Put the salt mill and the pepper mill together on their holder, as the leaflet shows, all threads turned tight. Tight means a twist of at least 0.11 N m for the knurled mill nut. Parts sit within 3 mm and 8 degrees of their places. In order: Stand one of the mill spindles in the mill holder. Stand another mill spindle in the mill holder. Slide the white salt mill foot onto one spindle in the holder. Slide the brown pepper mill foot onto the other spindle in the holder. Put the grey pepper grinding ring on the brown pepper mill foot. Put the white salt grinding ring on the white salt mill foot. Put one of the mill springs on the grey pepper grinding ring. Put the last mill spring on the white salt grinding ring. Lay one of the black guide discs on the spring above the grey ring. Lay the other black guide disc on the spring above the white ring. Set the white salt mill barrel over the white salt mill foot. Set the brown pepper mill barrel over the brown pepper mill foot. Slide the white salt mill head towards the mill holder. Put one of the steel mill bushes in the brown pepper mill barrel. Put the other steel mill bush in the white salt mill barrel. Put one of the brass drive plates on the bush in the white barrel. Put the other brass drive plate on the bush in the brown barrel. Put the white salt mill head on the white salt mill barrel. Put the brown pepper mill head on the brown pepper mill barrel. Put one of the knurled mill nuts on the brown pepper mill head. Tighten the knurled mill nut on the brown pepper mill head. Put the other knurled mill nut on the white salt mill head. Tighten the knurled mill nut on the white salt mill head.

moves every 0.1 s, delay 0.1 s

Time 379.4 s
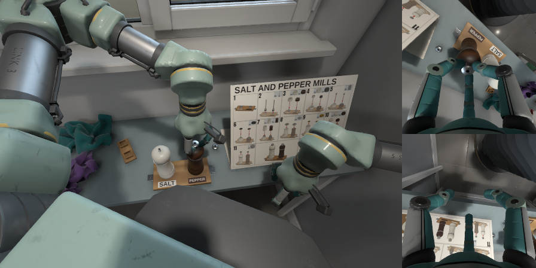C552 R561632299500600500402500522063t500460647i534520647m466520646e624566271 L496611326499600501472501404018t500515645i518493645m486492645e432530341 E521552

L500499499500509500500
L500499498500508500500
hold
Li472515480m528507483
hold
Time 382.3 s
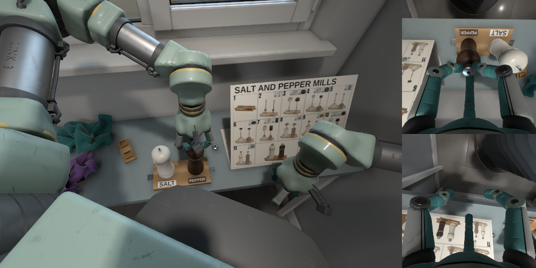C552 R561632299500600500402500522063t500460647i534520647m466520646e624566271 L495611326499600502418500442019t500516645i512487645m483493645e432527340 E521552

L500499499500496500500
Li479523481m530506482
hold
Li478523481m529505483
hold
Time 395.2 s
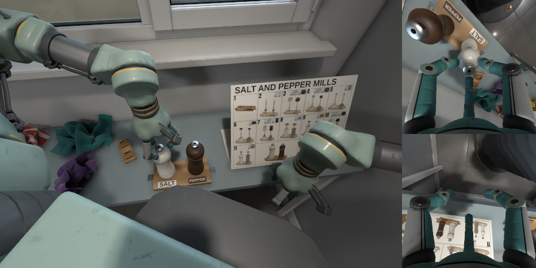C552 R561632299500600500402500522063t500460647i534520647m466520646e624566271 L470610323500600500481500402042t500529647i525485646m475486646e403534329 E521552

L499500498500489500500
L499499498500480500500
L500499499500463500500
L500499499500446500500e499506501
L501499499500433500500
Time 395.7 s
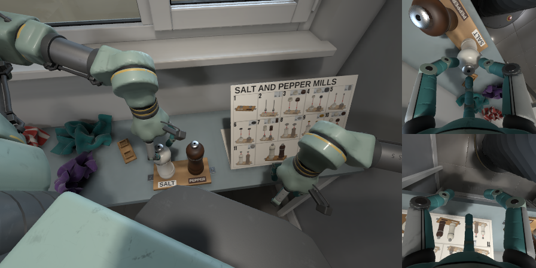C552 R561632299500600500402500522063t500460647i534520647m466520646e624566271 L470610323500600500516500401042t500529647i525485646m475486646e402536329 E521552

L500499499500427500500
L500498499500425500500
L500499499500425500500
L500499499500425500500
L500499498500425500500
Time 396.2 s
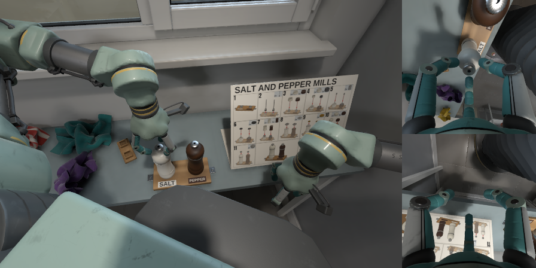C552 R561632299500600500402500522063t500460647i534520647m466520646e624566271 L470610323500600500593500462043t500529647i525485646m475486646e401540329 E521552

L500499498500425500500e500509501
L501499498500425500500
L501499499500425500500
L501498499500425500500
L500498499500425500500
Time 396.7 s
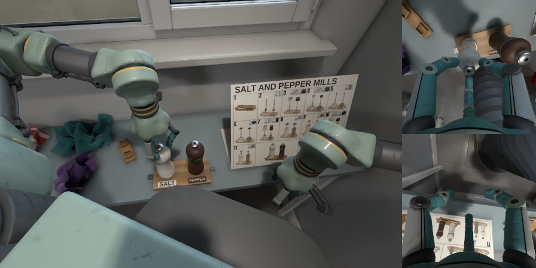C552 R561631299500600500402500522063t500460647i534520647m466520646e624566271 L470610323500600500573500569043t500529647i525485646m475486646e401544330 E521552

L500499499500425500500
L500499499500425500500
L500499498500425500500e500511501
L500499498500425500500
L500499499500425500500
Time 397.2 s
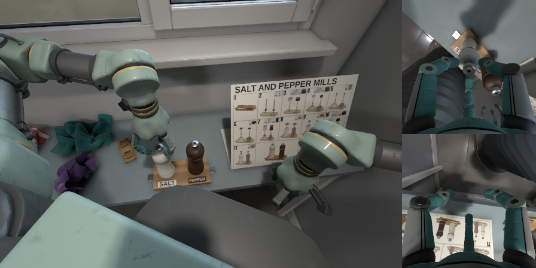C552 R561631299500600500402500522063t500460647i534520647m466520646e625566271 L470610323500600500477500597043t500529647i525485646m475486646e400549330 E521552

L500499499500425500500
L500499499500424500500
L500499499500424500500
L500499498500426500500e503511501
L501498499500432500500
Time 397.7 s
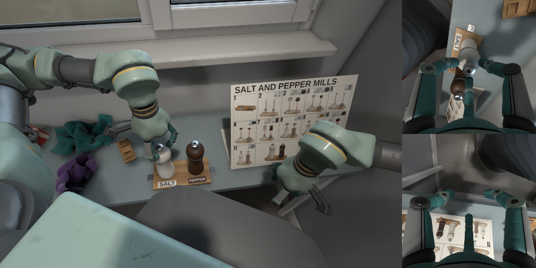C552 R561631299500600500402500522063t500460647i534520647m466520646e625566271 L470610323500600500408500539043t500529647i525485646m475486646e400555330 E521552

L501498498500440500500
L500498499500453500500
L500499499500467500500
L500499499500481500500
hold
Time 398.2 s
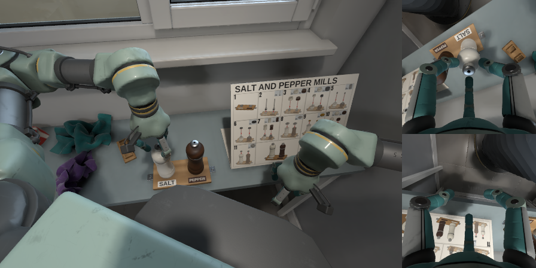C552 R561631299500600500402500522063t500460647i534520647m466520646e625566271 L470609323500600500403500477043t500529647i525485646m475486646e401557330 E521552

hold
hold
hold
L500499498500502500500t500496500i497502500m503502500
L500500498500505500500t500488500i490506500m510505500
L500500498500511500500t500498499i497502499m503501499
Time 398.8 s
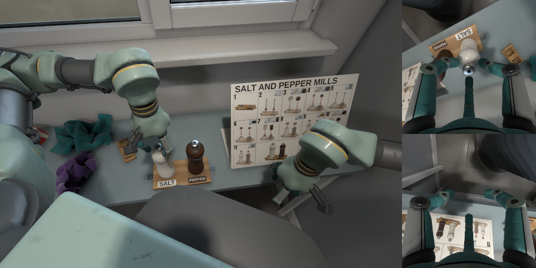C552 R561631299500600500402500522063t500460647i534520647m466520646e625566271 L470609322500600500403500476036t500525647i523487647m477487647e401557330 E521552

L500499499500520500500t500490497i487507495m513507495
L501499499501538500500t500496500i496502500m504502500
L501499499501555500500t500497501i498501501m502501501
L500499499501567500500t500500499i499501500m502501500
L500499499500572500500t500491495i486508492m514508492
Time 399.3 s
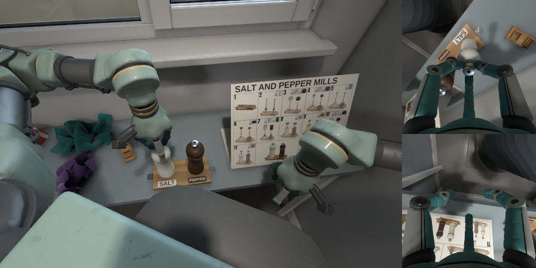C552 R561631299500600500402500522063t500460647i534520647m466520646e625566271 L470610323500600501404500530023t500519646i517490646m483490646e401555330 E521552

L500498499500574500500t500483490i477514484m523513484e500484500
L500498499500575500500t500481489i476514483m524513483
L500498499501575500500t500482490i478513484m523512484
L500499498501575500500i478513485m522512485
L500499498501575500500
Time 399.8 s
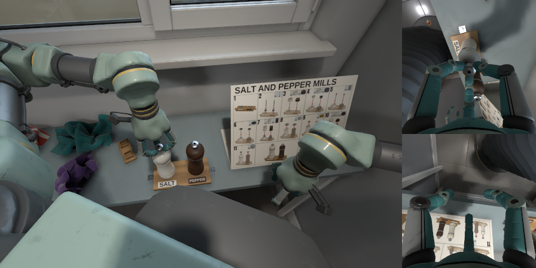C552 R561632299500600500402500522063t500460647i534520647m466520646e624567271 L470611323501600500476500597018t500518644i514491644m485492644e400551329 E521552

L500498499500575501500
L501498499500575501500e503487502
L501498499500575501500
L501498499500576500500
L500499498500576500500e501486500
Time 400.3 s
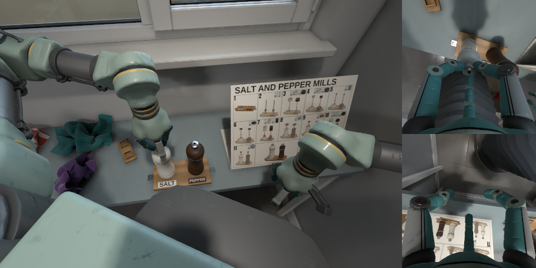C552 R561632299500600500402500522063t500460647i534520647m466520646e624567271 L470611323500600500572500569018t500518644i514491644m485492644e401546330 E521552

L500499498500575500500
L500498499501575500500
L500498499501575500500i479514485m523512485
L500498499500575500500
L500499498500575500500
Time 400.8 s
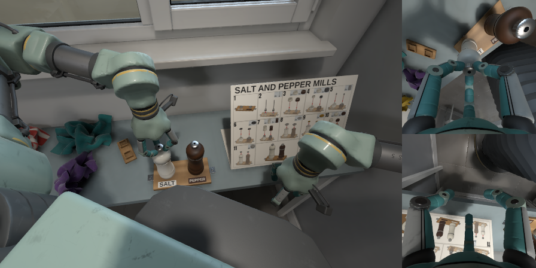C552 R561632299500600500402500522063t500460647i534520647m466520646e624566271 L470611322500600500593500463018t500518644i514492644m485492644e401541329 E521552

L500499499500575500500e504487500
L500499499500576500500
L500498499501576500500
L501498499501575500500
L501498498501575500500
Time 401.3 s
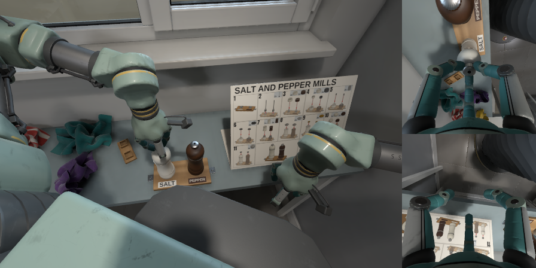C552 R561632299500600500402500522063t500460647i534520647m466520646e624567271 L470611323500600500525500403018t500518644i514492644m485492644e402536329 E521552

L500498499500575500500e506485499
L500498499500575501500
L500499499500575501500
L500499499501573500500
L500498498500559500500
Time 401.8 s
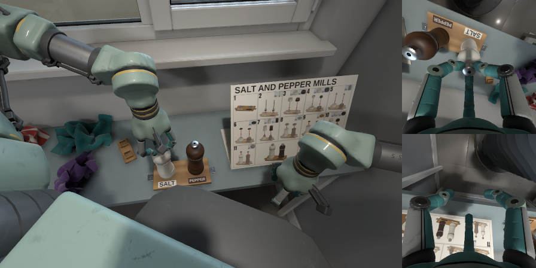C552 R561632299500600500402500522063t500460647i534520647m466520646e624566271 L470611323500600500429500429018t500518644i514492644m485492644e404530329 E521552

L500498498500542500500
L500498498500524500500
hold
hold
hold
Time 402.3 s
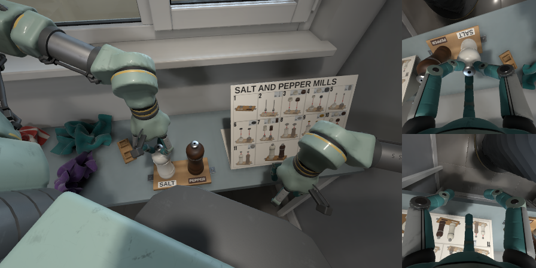C552 R561632299500600500402500522063t500460647i534520647m466520646e624566271 L470611322500600500408500461018t500518644i515492644m485492644e404529328 E521552

hold
L501497499500498500500t500487494i484511490m517510490
L501497500500495500500t500495498i494504497m506503497
L501497500500489500500t500501500i501500500m499500500
L500497499500480500500t500502500i501499500m498499500
L500498499500463500500i501499500m498499500
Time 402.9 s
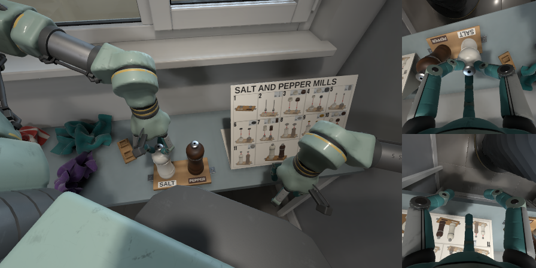C552 R561632299500600500402500522063t500460647i534520647m466520646e624566271 L470610323501600500415500448023t500520645i517491645m483491645e404529328 E521552

L500498499500446500500
L500499499500433500500e500510502
L500499499500427500500
L500499499500425500500
L500499498500425500500
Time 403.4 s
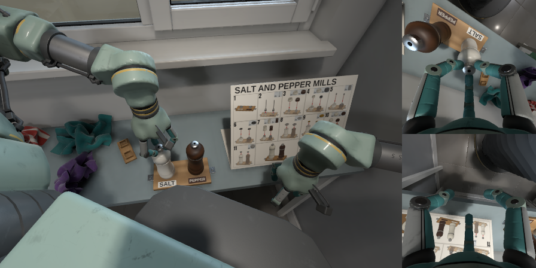C552 R561632299500600500402500522063t500460647i534520647m466520646e624567271 L470611323500600500480500402024t500520645i517490645m483490645e403533329 E521552

L500499498500425500500
L500499498500425500500e499512502
L500499499500425500500
L500499499500425500500
L500499499500425500500
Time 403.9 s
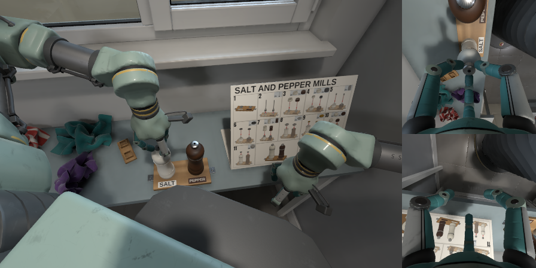C552 R561632299500600500402500522063t500460647i534520647m466520646e624567271 L470611323500600500574500433024t500520645i517490645m483490645e402538329 E521552

L500498499500425499500e500510500
L501498499500425499500
L500498499500425500500
L500499499500425500500
L500499499500425500500
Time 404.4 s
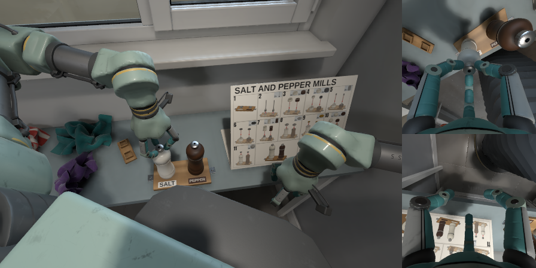C552 R561632299500600500402500522063t500460647i534520647m466520646e624567271 L470611323500600500595500530024t500520645i517490645m482490645e401543329 E521552

L501499498500424500500
L501499498500424500500e502511502
L500499498500425500500
L500499499500425500500
L500499499500425500500
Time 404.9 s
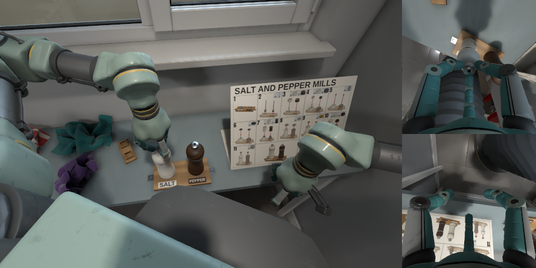C552 R561633299500600500402500522063t500460647i534520647m466520646e624567271 L470611323500600500522500598024t500520645i517490645m482490645e400549330 E521552

L500499499500425500500
L500499499500425500500e501512501
L500499499500425500500
L500499499500425500500
L501498499500425500500
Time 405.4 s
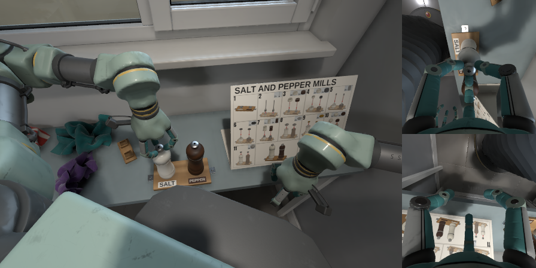C552 R561632299500600500402500522063t500460647i534520647m466520646e624567271 L470611323500600500427500568024t500520645i517490645m482490645e400553330 E521552

L501498499500425500500
L501499498500427499500e500513500
L500499498500440499500
L500499498500457500500
L500498499500475500500
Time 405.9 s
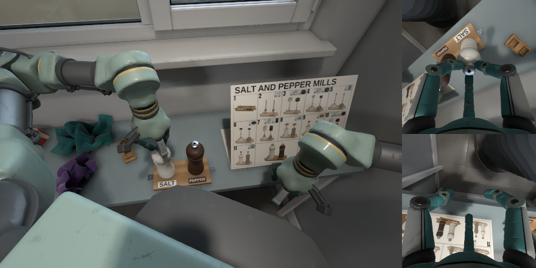C552 R561632299500600500402500522063t500460647i534520647m466520646e624566271 L470611323500600500401501484024t500520645i517490645m482490645e401558330 E521552

hold
hold
hold
hold
L500499499500502500500t500500502i500500502m500500502
L500499499500505500500t500499502i499500502m501500502
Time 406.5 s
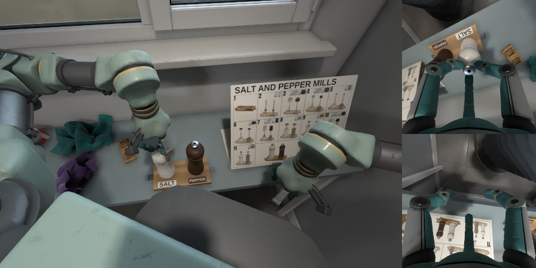C552 R561632299500600500402500522063t500460647i534520647m466520646e624567271 L470610323500600500403500474025t500521646i517490646m482490646e401558330 E521552

L500499499500512500500
L500499498500520500500t500497499i496502498m504502498
L500499498500538500500t500488494i484509491m516509491
L500499498500554500500t500480490i475515484m524514484
L500498499501567500500t500481490
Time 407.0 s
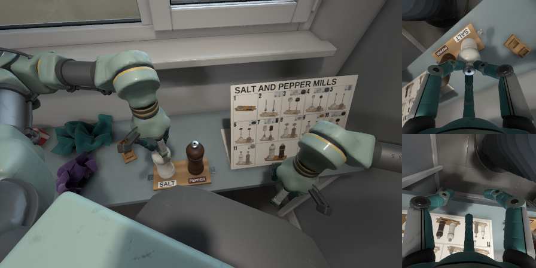C552 R561632299500600500402500522063t500460647i534520647m466520646e624567271 L470611323500600500400500510019t500518645i514491645m485492645e401557329 E521552

Re500501500 L501498499501572500500t500480490i476515484m524513484e501484501
L501498499501574500500t500479489i476515483m526513483
L500498499500575501500i476516482m527513482
L500498499500575501500
L500498499500575500500m527514482
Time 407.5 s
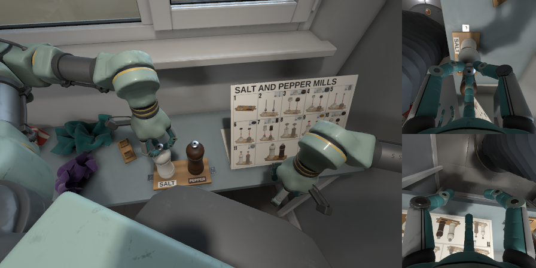C552 R561632299500600500402500522063t500460647i534520647m466520646e624567271 L470611323500600500456500590018t500517645i513491645m485492645e401551330 E521552

L501498499501575500500
L500498499501576500500e501486500
L500498498501576500500
L500499498500575500500
L501499498500575500500
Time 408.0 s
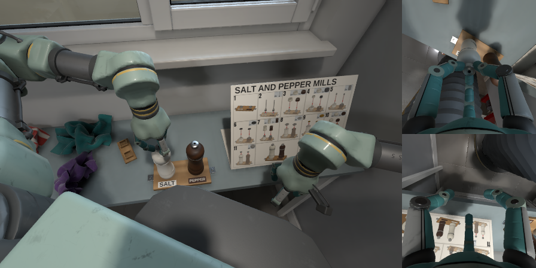C552 R561632299500600500402500522063t500460647i534520647m466520646e624567271 L470611323500600500556500583018t500517645i514491645m485492645e401546329 E521552

L501499499500575500500
L500498499500575500500e503486500
L500498499501575500500
L500498499501575500500
L500498498501576500500
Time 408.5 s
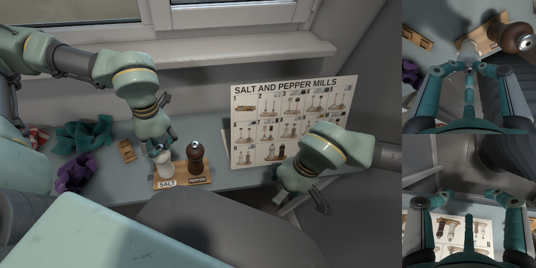C552 R561632299500600500402500522063t500460647i534520647m466520646e624567271 L470611323501600500600500494018t500517645i514491645m485492645e401541329 E521552

L500499498500576500500
L500499499500576501500
L501499499500575501500t500479488i476517482m527513482e505485501
L500499499501575500500
L500498499501575500500
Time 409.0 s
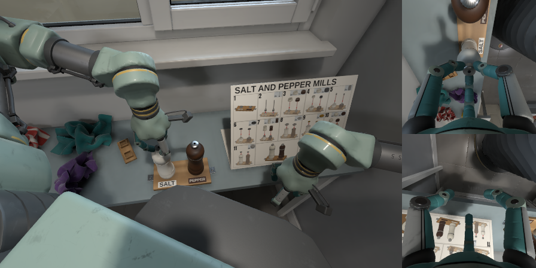C552 R561632299500600500402500522063t500460647i534520647m466520646e624566271 L470611323500600500545500411018t500517645i514491645m485492645e402536329 E521552

L500498499500575500500
L500498499500575500500
L501498499500575500500e506485500
L501498499501575500500
L500498498501573500500
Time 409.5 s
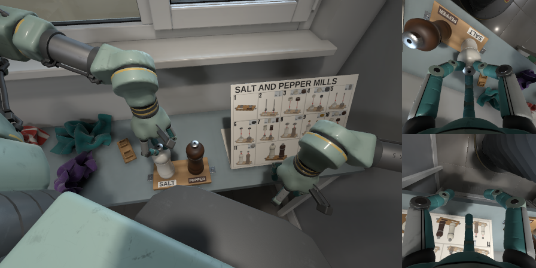C552 R561631299500600500402500522063t500460647i534520647m466520646e625566271 L470610323501600500446500416018t500517645i514491645m485492645e403531329 E521552

L500499498501560500500
L500499499500544500500
L500499499500525501500
hold
hold
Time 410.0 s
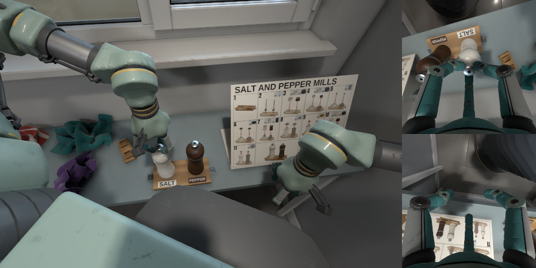C552 R561631299500600500402500522063t500460647i534520647m466520646e625566271 L470611323500600500408500460018t500517645i514491645m485492645e404528329 E521552

hold
hold
L500498498500498500500t500484492i481513488m521510488
L500498498500495500500t500494498i493505497m508504497
L500498498500489500500t500501500i501500500m499500500
L500498498500480500500t500502500i501499500m498499500
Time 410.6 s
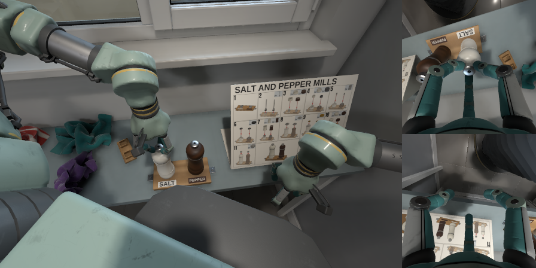C552 R561631299500600500402500522063t500460647i534520647m466520646e624566271 L470610323500600500410500457020t500518646i515491646m484491646e404528329 E521552

L500498499500463500500t500503499i502499499m497499499
L500498499500446500500t500503499i503498499m497498499
L500498499500433500500t500503500
L500499499500427500500m498499500e498511502
L500499499501425500500t500502501i503499501m498499501
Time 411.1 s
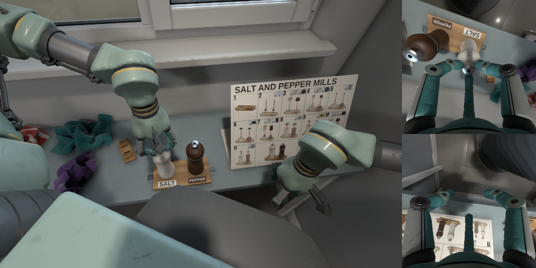C552 R561631299500600500402500522063t500460647i534520647m466520646e624566271 L470610323500600500460500409029t500522646i519489645m481489645e403532329 E521552

L500499499500425500500t500502501i503499501
L501499498500425499500m498499501
L501499498500425499500t500502501i502499501
L500499498500425500500t500501500m499499501
L500499499500425500500t500501500m499499501e498509501
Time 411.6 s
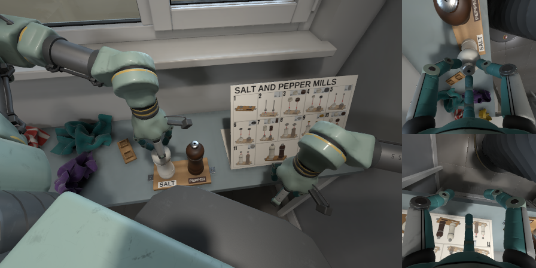C552 R561632299500600500402500522063t500460647i534520647m466520646e624567271 L470611322500600500559500419034t500525647i522488646m479488646e402538329 E521552

L500499499500425500500
L500498499500425500500
L500498498500425500500
L500498499500425500500
L500499499500425500500
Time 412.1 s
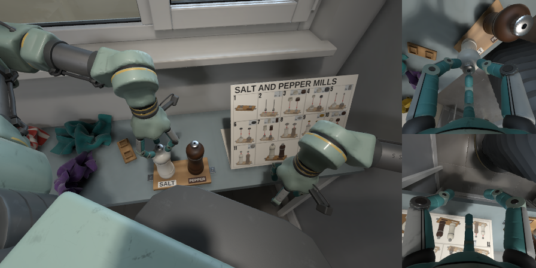C552 R561631299500600500402500522063t500460647i534520647m466520646e624566271 L470610323500600500600500510035t500525647i522488647m478487647e401542329 E521552

L501499499500425500500
L501499499500425500500e501511502
L500499499500425500500
L500499499500424500500
L500499498500424500500
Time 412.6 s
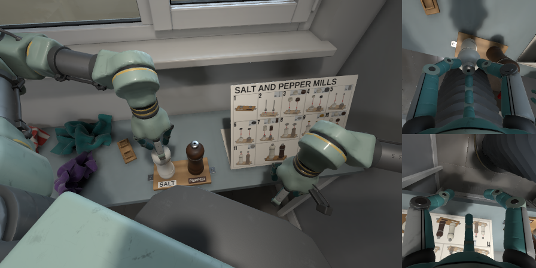C552 R561632299500600500402500522063t500460647i534520647m466520646e624567271 L470611323500600500542500591035t500525647i522488647m478487647e400547330 E521552

L500499498500425500500
L500499499500425500500e502512501
L500499499500425500500
L500499499500425500500
L501498499500425500500
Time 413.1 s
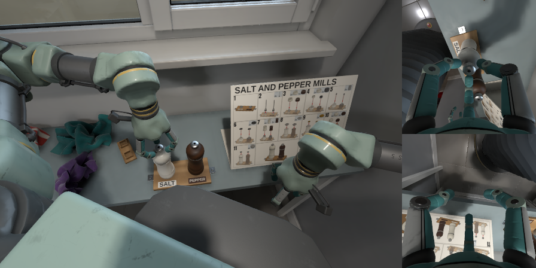C552 R561632299500600500402500522063t500460647i534520647m466520646e624567271 L470611323500600500442500582035t500525647i522488647m478487647e400552330 E521552

L501498498500425499500e500513500
L501499499500425500500
L500499498500427500500
L500499499500440500500
L500499499500456500500
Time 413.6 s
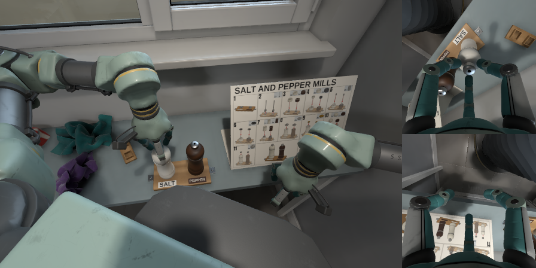C552 R561632299500600500402500522063t500460647i534520647m466520646e624567271 L470611323500600500401500489035t500525647i522488647m478487647e401558330 E521552

L500499499500475500500
hold
hold
hold
hold
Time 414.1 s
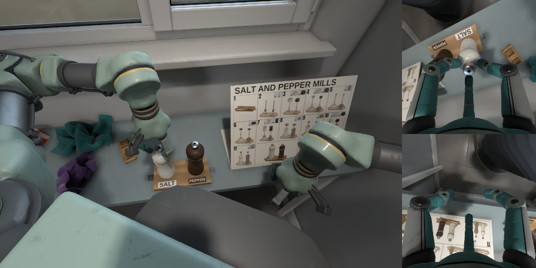C552 R561632299500600500402500522063t500460647i534520647m466520646e624567271 L470611323500600500404500474035t500525647i522488647m478487647e401559330 E521552

L500498498500502500500t500496500i496502500m504502500
L500498498500505500500t500495500m505503500
L500498498500511500500t500495500i495503500
L500499499500520500500t500495500i495503500m505503500e501492501
L501499499500538500500t500495498i493504497m507504497
L501499499501555500500t500498500i498501500m502501500
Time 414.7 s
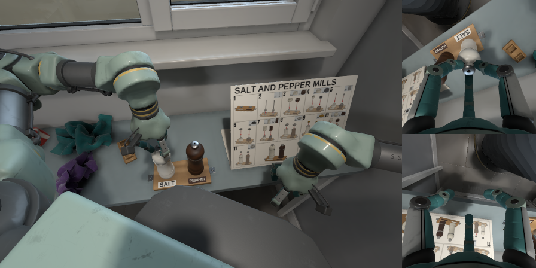C552 R561631299500600500402500522063t500460647i534520647m466520646e625566271 L470610323500600500400500494022t500519647i516491647m483491647e401556330 E521552

L501498499501567500500t500493497i490506495m510506495
L500498499500572500500t500485493i481511489m520511489
L500499499500574500500t500479488i475516482m527514482
L500499499500575500500t500482490i478514485m524512485
L500498498500575500500t500484492i481513487m521510487e500484500
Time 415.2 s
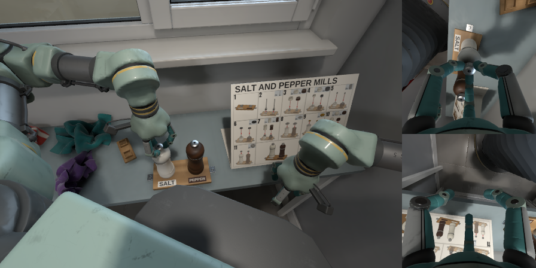C552 R561631299500600500402500522063t500460647i534520647m466520646e625566271 L470610323500600500438500579018t500517646i514491646m485492646e400551330 E521552

L500498499501575500500
L500498499501575500500t500483491i480514486m522511486
L500499498501575500500
L500499498500575500500
L501499499500575500500
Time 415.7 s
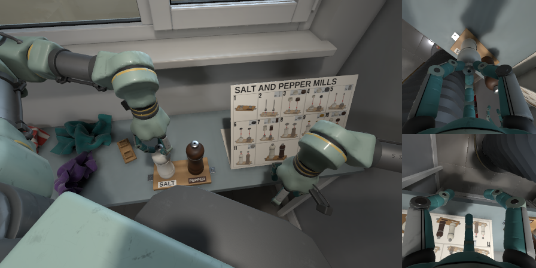C552 R561632299500600500402500522063t500460647i534520647m466520646e624566271 L470611323501600500537500593018t500517646i514491646m485492646e400547329 E521552

L500499499500575501500
L501498499501576500500e504486501
L500498499501576500500
L500498499501576500500
L500498498501575500500
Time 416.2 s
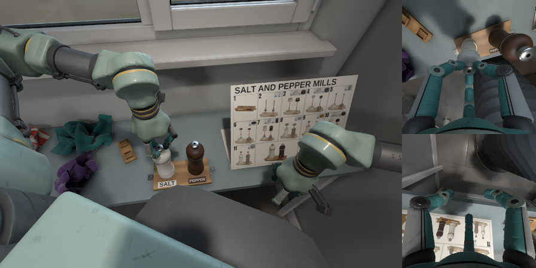C552 R561632299500600500402500522063t500460647i534520647m466520646e624567271 L470611323500600500599500515018t500517646i514491646m485492646e401542329 E521552

L500498498500575500500
L501499498500575500500e504486500
L500499499500575500500
L500498499501575500500
L500498499501575500500
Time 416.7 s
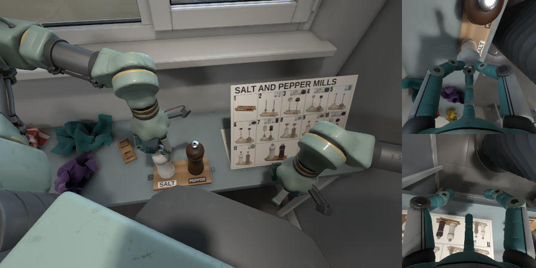C552 R561632299500600500402500522063t500460647i534520647m466520646e624567271 L470611322500600500563500422018t500517646i514491646m485492646e402537329 E521552

L500498499501575500500
L501498499500575501500
L501498499500576501500e506485501
L501499499500576501500i480515486m522511486
L500499499500575500500
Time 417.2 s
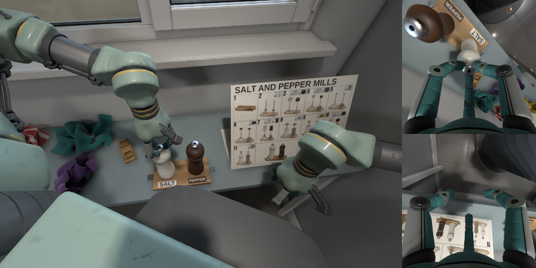C552 R561632299500600500402500522063t500460647i534520647m466520646e624567271 L470611323500600500464500407018t500517646i515491646m485492646e403532329 E521552

L500499498500572500500
L500498498500559500500
L500498499501543500500
L500498499501524500500
hold
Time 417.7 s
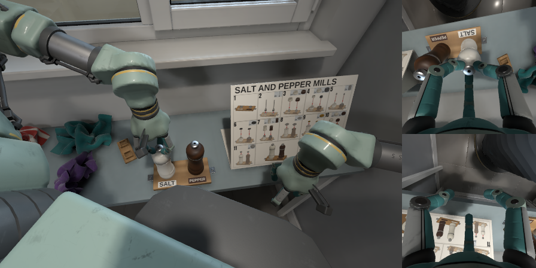C552 R561632299500600500402500522063t500460647i534520647m466520646e624567271 L470611323500600500410500457018t500517646i515492646m485492646e404529329 E521552

L500498499500504500500
hold
hold
hold
L501498498500498500500t500491496i489508494m512506494
L501498498500495500500t500499500i499500500m501500500
